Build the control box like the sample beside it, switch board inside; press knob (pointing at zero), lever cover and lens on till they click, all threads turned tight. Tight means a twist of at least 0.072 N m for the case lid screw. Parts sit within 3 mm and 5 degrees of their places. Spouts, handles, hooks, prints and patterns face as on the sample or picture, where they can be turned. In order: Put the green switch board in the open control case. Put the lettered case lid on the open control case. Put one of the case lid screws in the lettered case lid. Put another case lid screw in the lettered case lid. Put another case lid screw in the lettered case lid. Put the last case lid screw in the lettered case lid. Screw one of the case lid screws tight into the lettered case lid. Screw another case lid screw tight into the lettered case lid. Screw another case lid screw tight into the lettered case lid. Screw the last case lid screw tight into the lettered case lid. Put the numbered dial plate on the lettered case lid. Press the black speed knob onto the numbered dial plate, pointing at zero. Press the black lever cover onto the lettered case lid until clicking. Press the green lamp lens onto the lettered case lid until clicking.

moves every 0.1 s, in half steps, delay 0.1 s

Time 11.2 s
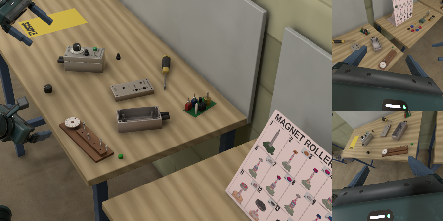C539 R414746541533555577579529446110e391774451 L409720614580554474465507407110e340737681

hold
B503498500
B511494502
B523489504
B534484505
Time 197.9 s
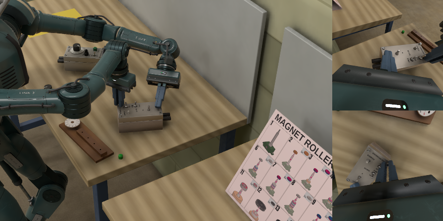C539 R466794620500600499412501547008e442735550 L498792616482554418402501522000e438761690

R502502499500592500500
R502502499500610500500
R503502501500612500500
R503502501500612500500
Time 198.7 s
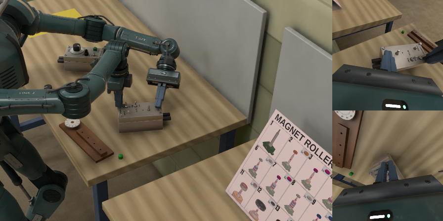C539 R466794621500600500528500596008e442735550 L498792616482554418402501522000e438761690

R502502499500612500500
R502502499500614500500
R503502501500612500500
R503502501500612500500
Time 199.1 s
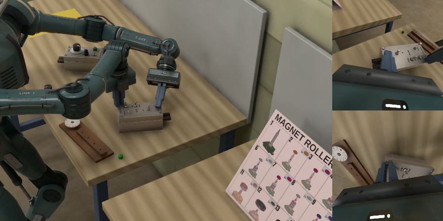C539 R466794620500600500594500534008e442735550 L498792616482554418402501522000e438761690

R503502501499612498500
R502502499497612499500
R502502499498612501500
R502502499500612500500
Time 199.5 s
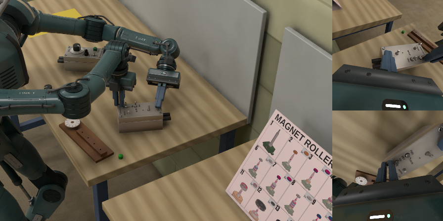C539 R466794620500600499589500454008e442735550 L498792616482554418402501522000e438761690

R501502502499612498500
R501502502499612498500e499506498
R501502502500612500500
R500502500500612500500
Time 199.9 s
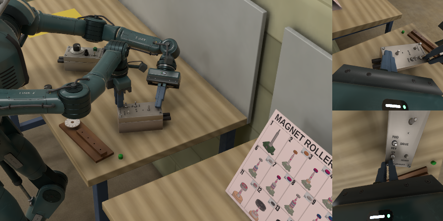C539 R466794620500600499536499407008e442735550 L498792616482554418402501522000e438761690

R500502500500612500500
R500502500500612500500
R501502502500612500500
R501502502500612500500
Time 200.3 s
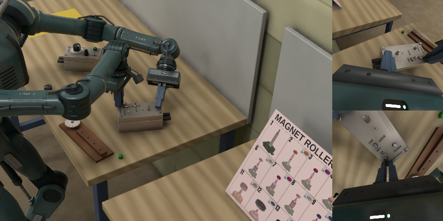C539 R466794620500600500455500411008e442736549 L498792616482554418402501522000e438761690

R501502502500612500500
R502502499500614500500
R502502499500606500505
R502500499498566501500
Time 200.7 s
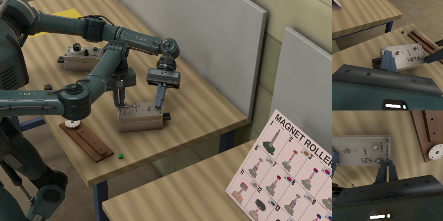C539 R466794620500600500403500474008e442736549 L498792616482554418402501522000e438761690

R503500501498524501500
R503500501500504500500
hold
hold
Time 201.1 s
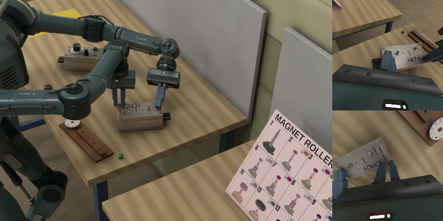C539 R466794620500600499400500503013e442736550 L498792616482554418402501522000e438761690

hold
R503502501500454500500
R502502499500408500500
R500502500501390502500
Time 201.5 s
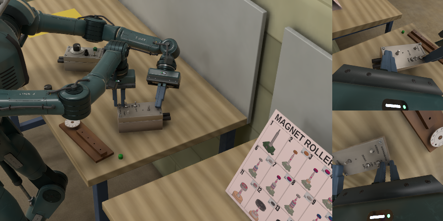C539 R466794620500600499402500481013e442736550 L498792616482554418402501522000e438761690

R500502500501388502500
R503502501500386500500
R503502501500386500500
R503500501501388502500
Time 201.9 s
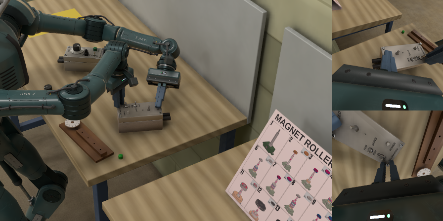C539 R466794620500600499449500414013e442736550 L498792616482554418402501522000e438761690

R502500499501388502500
R500500500500388500500
R501502502500388500500
R503502501501388502500
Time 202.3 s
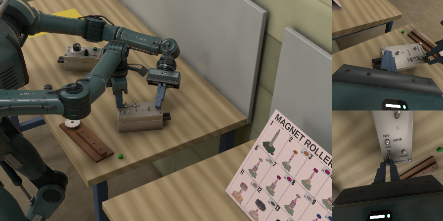C539 R466794620500600499539499408013e442735550 L498792616482554418402501522000e438761690

R503502501501388502500
R500502500500388500500
R500500500500388500500
R503500501501388502500
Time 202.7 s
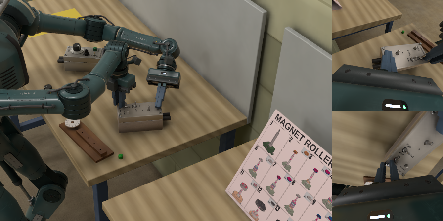C539 R466794620500600499594499467013e442735550 L498792616482554418402501522000e438761690

R503500501501388502500
R501502502501388502500
R502502499501388502500
R502502499500388500500
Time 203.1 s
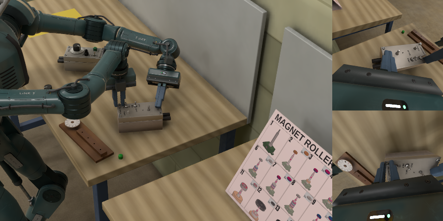C539 R466794620500600499588500547013e442735550 L498792616482554418402501522000e438761690

R502502499500388500500
R503500501501388502500
R503500501501388502500
R501502502501388502500
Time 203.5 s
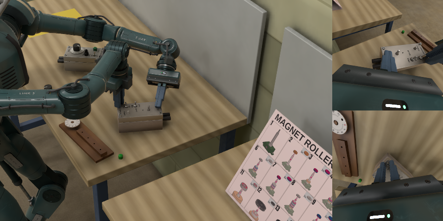C539 R466794620500600500535500594013e442735550 L498792616482554418402501522000e438761690

R500502500500388500500
R502502499500388500500
R502500499500388500500
R503500501501388502500
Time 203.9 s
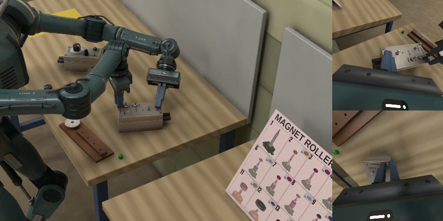C539 R466794620500600500445501583013e442735550 L498792616482554418402501522000e438761690

R503500501501396502500
R503502501500434500500
R500502500
hold
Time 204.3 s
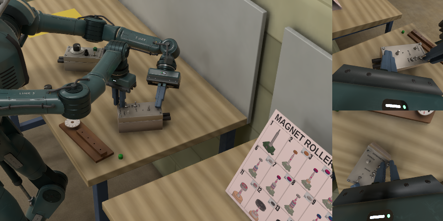C539 R466794620500600500412500547013e442735550 L498792616482554418402501522000e438761690

R502500499500500500496
hold
R503502501500500500497
hold
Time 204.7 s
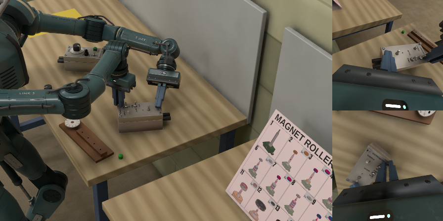C539 R466794620500600500411501546009e442735549 L498792616482554418402501522000e438761690

hold
hold
R503502501500546500500
R503502501500592500500
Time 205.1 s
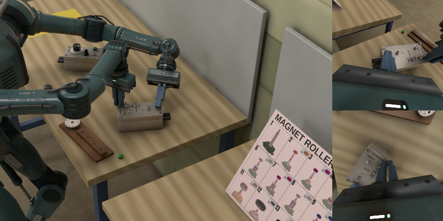C539 R466794620500600500418501558008e442735550 L498792616482554418402501522000e438761690

R503502501500610500500
R503502501500612500500
R503502501500614500500
R503502501500612500500
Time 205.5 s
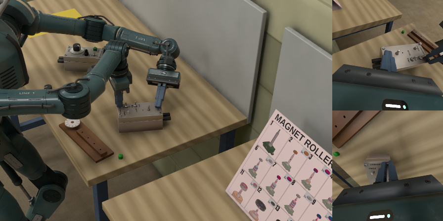C539 R466794621500600500477500597008e442735550 L498792616482554418402501522000e438761690

R503502498500612500500
R503502498500612500500
R502502499497612499500
R503502501497612499500
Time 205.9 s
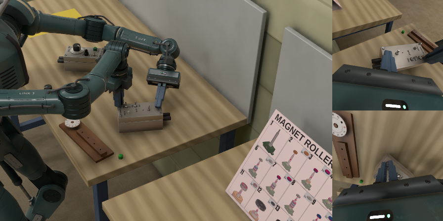C539 R466794620500600500556500583008e442735549 L498792616482554418402501522000e438761690

R503502501500612500500
R502502499500612500500
R502502499500612500500
R502502499499612498500
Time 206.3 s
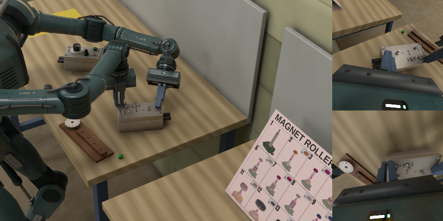C539 R466794620500600500599500514008e442735550 L498792616482554418402501522000e438761690

R502502499499612498500
R500502500500612500500
R500502500500612500500
R500502500498612501500e500506504
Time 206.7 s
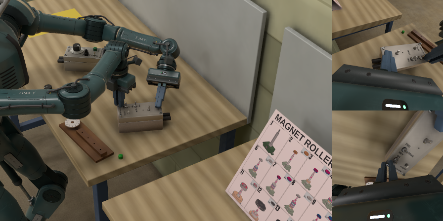C539 R466794620500600500577500436008e442735549 L498792616482554418402501522000e438761690

R500502500498612501500
R501502502500612500500
R501502502500612500500
R501502502500612500500
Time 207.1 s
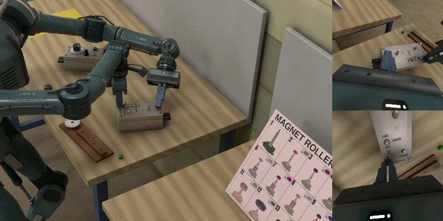C539 R466794620500600500504500400008e442735550 L498792616482554418402501522000e438761690

R501502502500612500500
R500502500500612500500
R500502500500612500500
R500502500498612501500
